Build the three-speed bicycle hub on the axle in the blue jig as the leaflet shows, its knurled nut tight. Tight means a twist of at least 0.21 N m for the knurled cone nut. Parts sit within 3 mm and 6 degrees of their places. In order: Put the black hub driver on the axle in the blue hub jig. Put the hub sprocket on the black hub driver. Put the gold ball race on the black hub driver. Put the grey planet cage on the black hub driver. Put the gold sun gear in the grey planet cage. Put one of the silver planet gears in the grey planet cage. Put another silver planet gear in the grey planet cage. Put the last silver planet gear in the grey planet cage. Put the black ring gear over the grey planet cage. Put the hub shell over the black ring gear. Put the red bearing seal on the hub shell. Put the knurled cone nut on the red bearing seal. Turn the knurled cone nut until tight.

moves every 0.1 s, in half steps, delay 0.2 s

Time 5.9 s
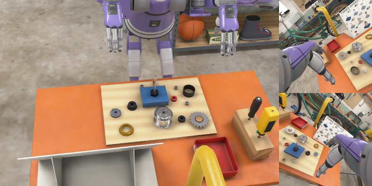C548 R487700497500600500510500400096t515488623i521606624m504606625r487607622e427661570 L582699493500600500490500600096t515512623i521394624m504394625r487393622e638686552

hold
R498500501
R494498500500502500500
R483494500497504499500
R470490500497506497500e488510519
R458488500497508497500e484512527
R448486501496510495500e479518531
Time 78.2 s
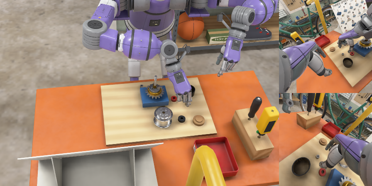C548 R555760476513599506536501407028t515518625i515580626m506543574r490540566e464705508 L589735496475597502507500600034t515487624i515420625m506456574r490460565e653706574

Rt500501499i500496499
Rt501508498i501491498m500500498r500500499
Rt500502500i500496500m500500501r500500501
Rt500504499i500494499m500501500r500500499
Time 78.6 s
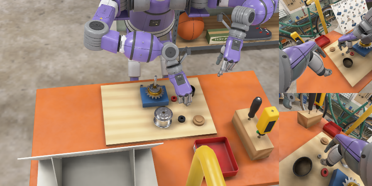C548 R556762476513599505536500407015t515526624i515569625m506543574r490540566e466705507 L589735496475597502507500600034t515487624i515420625m506456574r490460565e653706574

Rt500509498i501490498m500500498r500500497
Rt499500500i500499500m500500501r500500501
Rt500504499i500496499m500500499r500501500
Rt500494502i499506502m500500502r500500502
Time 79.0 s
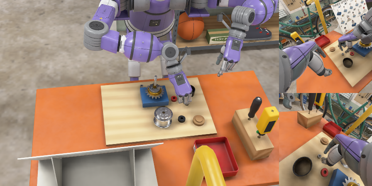C548 R556762476513599505536500407003t516534622i516559624m506544572r490540564e465705507 L589735496475597502507500600034t515487624i515420625m506456574r490460565e653706574

hold
hold
hold
R503506501
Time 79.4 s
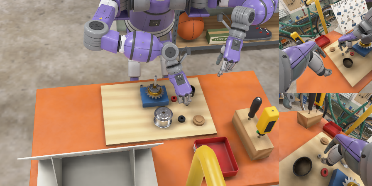C548 R556762476513599505535500407010t515529624i515565626m506543574r490540566e465705507 L589735496475597502507500600034t515487624i515420625m506456574r490460565e653706574

R508512504
R513518506
R515520506
R512518504
R507514502t500504500i500497500
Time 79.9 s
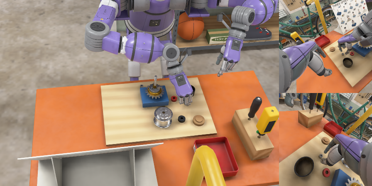C548 R557764477513599505535500407011t515528624i515565626m506543574r490540566e467707507 L589735496475597502507500600034t515487624i515420625m506456574r490460565e653706574

Rt499506500i500494500
hold
Rt500505500i501494500
Rt500505500i500497500
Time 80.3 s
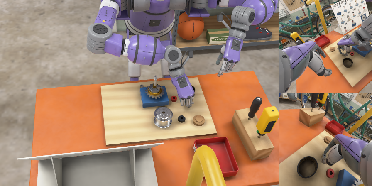C548 R559767477513599505536500407007t515531625i515562626m506543574r490540566e469709506 L589735496475597502507500600034t515487624i515420625m506456574r490460565e653706574

Rt501504499i501495499
R500502500t501507498i501492497m500500497r500500497
R500502500
Rt501509497i502490497m500500497r500500497
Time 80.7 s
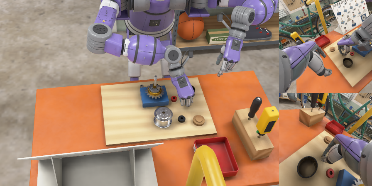C548 R559767477513599505536500407002t515534625i516560626m506543574r490540566e469709506 L589735496475597502507500600034t515487624i515420625m506456574r490460565e653706574

Rm500500497r500500497
Ri501491498m500500497
Rm500500497r500500497
hold
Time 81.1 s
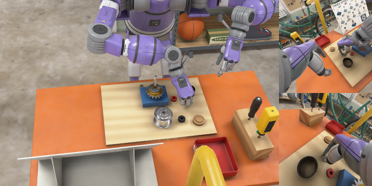C548 R559767477513599505535500407002t515534624i516558626m506544571r490540562e469709506 L589735496475597502507500600034t515487624i515420625m506456574r490460565e653706574

R500498500m500500497r500501498
R500490500
R497480499498498501500
R486462496498492501500m500501498r500501499
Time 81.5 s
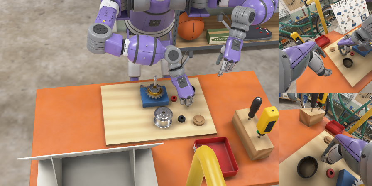C548 R559767477513599505536500407002t515534624i516558626m506544567r490541559e469709506 L589735496475597502507500600034t515487624i515420625m506456574r490460565e653706574

R472446493500486500500e462468511
R453432493502480499500e443464518
R436426493500474500500e427468527
R423426493500468500500e419472534
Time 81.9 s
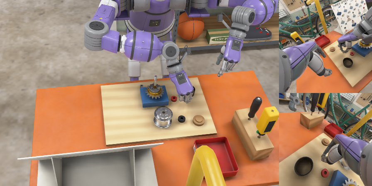C548 R556760477513599505541500409002t515534624i516558626m506545565r490542558e464705508 L589735496474597502507500600034t515487624i515420625m506456574r490460565e653706574

R418430495500468500500 Le501500502
R414432496500476500500
R413438498502484499500 L500498500
R417458503503492501500
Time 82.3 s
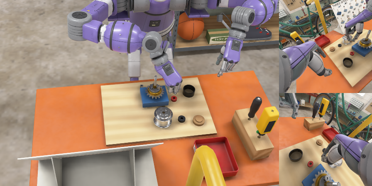C548 R540745475511599508559499419002t515534624i516558626m506545564r490542558e448699514 L589735496474597502507500600034t515487624i515420625m506456574r490460565e653707574

R425472509
R447500518
R470526523
R491542522
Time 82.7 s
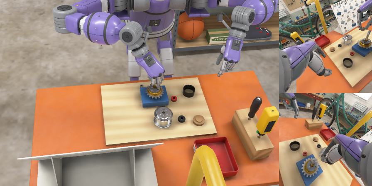C548 R523734476511599508565499424002t515534624i516558626m506545564r490542558e434698523 L589735496474597502507500600034t515487624i515420625m506456574r490460565e653706574

R507544519
R511534513
R509522507
hold
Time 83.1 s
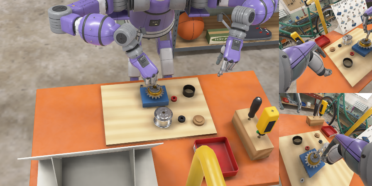C548 R519741481511599509565500424002t515534624i516558626m506545564r490542558e430702526 L589735496475597502507500600034t515487624i515420625m506456574r490460565e653706574

hold
R500500500
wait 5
R500502500
R502504499
R502506499
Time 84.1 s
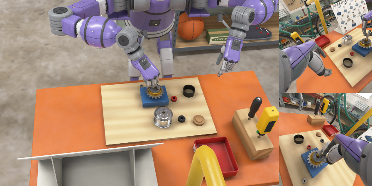C548 R521744482511599509565500424002t515534624i516558626m506545564r490542558e430703525 L589735496475597502507500600034t515487624i515420625m506456574r490460565e653706574

R500508500
R500510500
R500508500
R500506500
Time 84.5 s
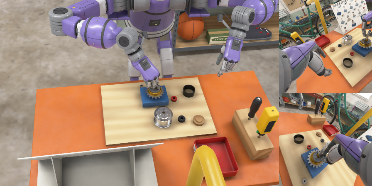C548 R521746482510599509565500424002t515534624i516558626m506545564r490542558e430703525 L589735496475597502507500600034t515487624i515420625m506456574r490460565e653706574

hold
hold
Rt502508498i502490496
hold
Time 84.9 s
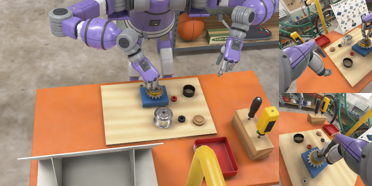C548 R521747482511599509565500424002t515534624i516558626m506545564r490542558e430704525 L589735496475597502507500600034t515487624i515420625m506456574r490460565e653706574

R500504500
R501506502
R501508502
R500508500e500498500
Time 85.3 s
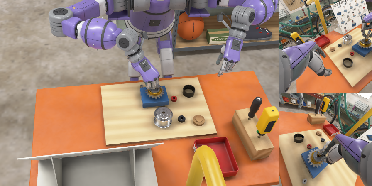C548 R521747482511599509565500424002t515534625i516558625m506545564r490542558e430704525 L589735496475597502507500600034t515487624i515420625m506456574r490460565e653706574

R500508500e499494503
Rt501507498i501494498e500498500
Rt500502500i500498500
Rt500499500i500501500
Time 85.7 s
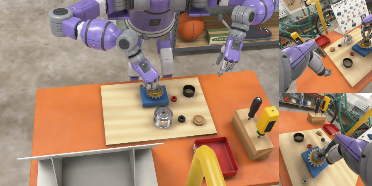C548 R521749482511599509564500424002t515534625i516557625m506545564r490542558e430704525 L589735496475597502507500600034t515487624i515420625m506456574r490460565e653706574

Rt500499500
Rt500498500i500501500
Rt500498500i499502500
Rt500495500i499506500m500500502r500500501
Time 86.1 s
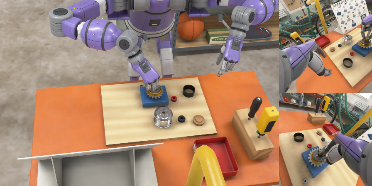C548 R521749482511599509565500424005t515532625i516559626m506545564r490542558e430704525 L589735496475597502507500600034t515487624i515420625m506456574r490460565e653706574

Rt500497500i499505500m500499505r500499504
Rm500500504r500499505
Rm500499506r500499505
R494496496500502500500i500501500m500499505r500499504
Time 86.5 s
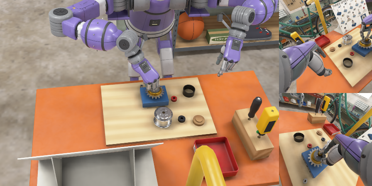C548 R521749482510599509565500424011t515528625i515564626m507544568r490541560e430704525 L589735496475597502507500600034t515487624i515420625m506456574r490460565e653706574

R491488493500506500500r500499503
R483480489500512500500m500500502
R478474484500518500500r500500501
R470468481500526500500
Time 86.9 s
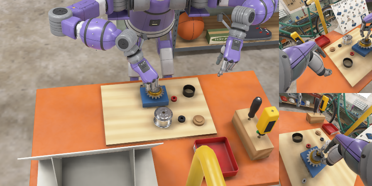C548 R520747481511599509562500422011t515528625i515566626m507543573r490540565e430704525 L589735496475597502507500600034t515487624i515420625m506456574r490460565e653706574

R466464480500534500500
R465462485500538500500
R465466491500538500500
R466470499500536500500e491478516
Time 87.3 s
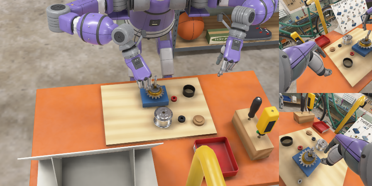C548 R513740477513599506544500410011t515528625i515566626m507543574r490540566e428701528 L589735496475597502507500600034t515487624i515420625m506456574r490460565e653706574

R467474509500536500500
R472480522501538502500
R478488533499538503500
R485500537501538502500
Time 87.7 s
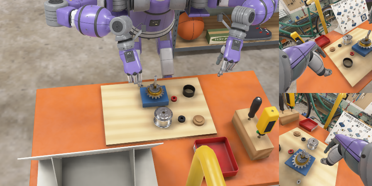C548 R506734477514599503518500402011t515528625i515566626m507543574r490540566e426697531 L589735496475597502507500600034t515487624i515420625m506456574r490460565e653706574

R492508539500536500500
R499514539500538500500
R500518538501538502500e520484485
R504522537503538501500e525480481
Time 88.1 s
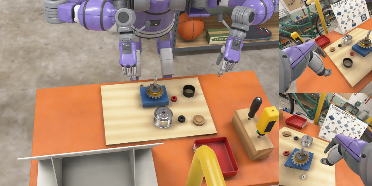C548 R503734485514599498491499400011t515528625i515566626m507543574r490540566e425695532 L589735496475597502507500600034t515487624i515420625m506456574r490460565e653706574

R504522537502538499500
R505524534500536500500
R507528533501536502500
R509532533503538501500
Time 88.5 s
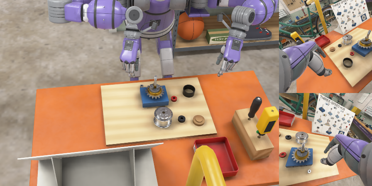C548 R504739493514599495463500407011t515528625i515566626m507543574r490540566e430692529 L589735496475597502507500600034t515487624i515420625m506456574r490460565e653706574

R509536533502538499500
R510538530500538500500e555486468
R512542528501538502500e566476471
R514548523501534502500e565478473
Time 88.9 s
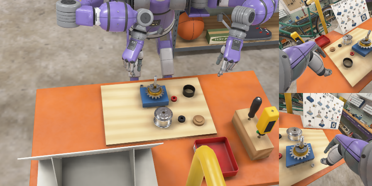C548 R505746500512599492439500421011t515528625i515566626m507543574r490540566e439691522 L589735496475597502507500600034t515487624i515420625m506456574r490460565e653706574

R514552516500530500500e561494475
R513550508500524500500e551506476
R511542502500516500500
R506530500500508500500
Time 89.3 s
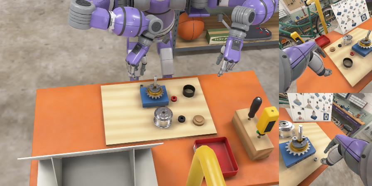C548 R508756504508599489422500437011t515528625i515566626m507543574r490540566e453687516 L589735496475597502507500600034t515487624i515420625m506456574r490460565e653706574

R503520497
hold
hold
hold
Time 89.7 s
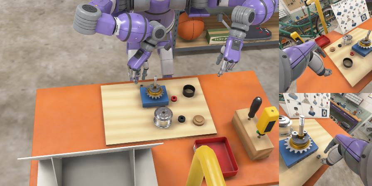C548 R509762504508599488419499442011t515528625i515566626m507543574r490540566e458691513 L589735496475597502507500600034t515487624i515420625m506456574r490460565e653706574

R500500500
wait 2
R503506497
R507512491
R509518489
R509518489
